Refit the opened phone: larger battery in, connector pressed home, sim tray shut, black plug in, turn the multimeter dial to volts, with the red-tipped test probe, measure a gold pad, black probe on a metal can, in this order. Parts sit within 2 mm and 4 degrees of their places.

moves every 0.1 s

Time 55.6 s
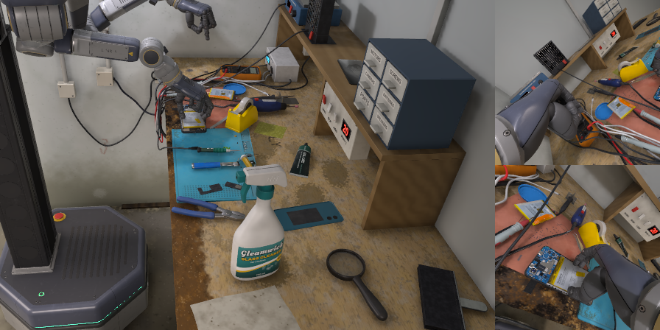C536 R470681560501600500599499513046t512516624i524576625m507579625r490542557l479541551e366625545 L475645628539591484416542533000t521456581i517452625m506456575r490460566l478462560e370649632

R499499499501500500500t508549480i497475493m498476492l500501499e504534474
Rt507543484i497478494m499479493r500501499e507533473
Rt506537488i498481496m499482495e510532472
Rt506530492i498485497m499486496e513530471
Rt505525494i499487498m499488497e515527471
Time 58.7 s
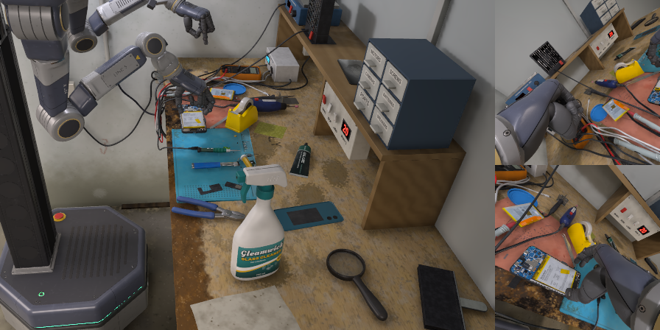C536 R470672550501600501599499512056t515511624i524582625m506582625r490540566l479539560e390659505 L474648622539591485415542532000t521456581i517452625m506456575r490460566l478462560e369651627

R501488461500505501500 L491512464501499501500
R501492467500510500500 L491513463501499502500
R501496476500511500500 L493511469e503514453
R501499485500510500500 L494508476e507512452
R500501489500510500500 L495507480500500501500e510509448
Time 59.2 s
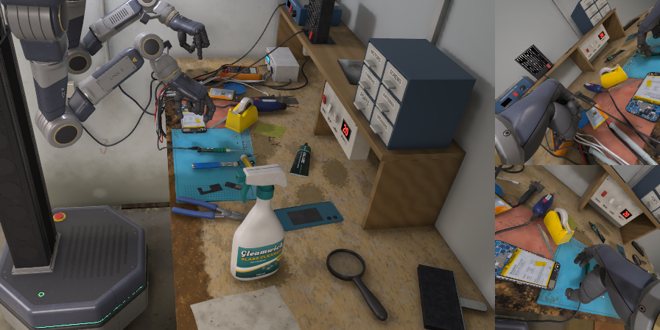C536 R472669537501600501600499497056t515511624i524582625m506582625r490540566l479539560e390660500 L471653606538592486414540531000t521456581i517452625m506456575r490460566l478462560e370660603

R499501490499510500500 L495507481e520505431
R500501488499511500500 L495506478501500501500e527496417
R500501486500512500500 L494507475501499501500e517489429
R500501485500513500500 L493508475e501488452
R500501483500515500500 L493508480500500502500e495490469
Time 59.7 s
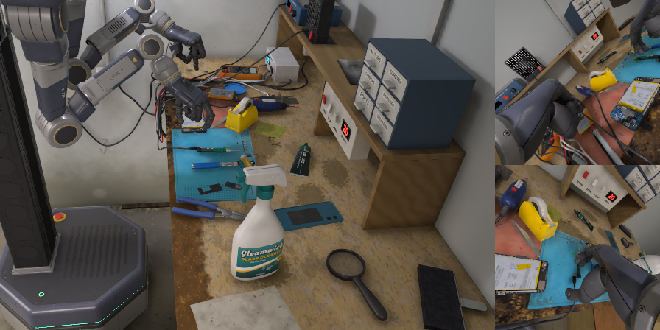C536 R472670530501600500597499475056t515511624i524582625m506582625r490540566l479539560e390660500 L469658595536592487413539531000t521456581i517452625m506456575r490460566l478462560e379657567

R500501482500517500500 L495505487
R501502481500519500500 L498502493
R501502481500519500500
R500501481500517501500e499497513
R500501483500515501500
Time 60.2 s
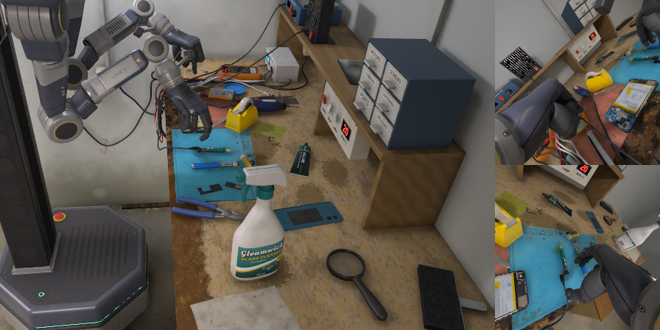C536 R473671519500600501581500442056t515511624i524582625m506582625r490540566l479539560e390659504 L468659591535593487412537531000t521456581i517452625m506456575r490460566l478462560e378655561

R500501487499512500500
R500500491499508500500 L499500500
R499500496
hold
hold
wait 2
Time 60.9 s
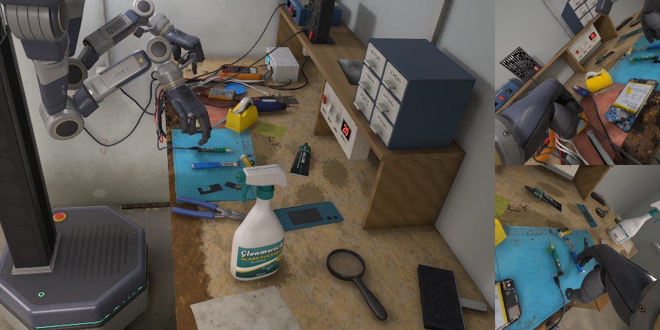C536 R473672516500600500575500434056t515511624i524582625m506582625r490540566l479539560e390658507 L468659591535593487412537531000t521456581i517452625m506456575r490460566l478462560e378655561

hold
L500499501
hold
R500500501
hold
hold
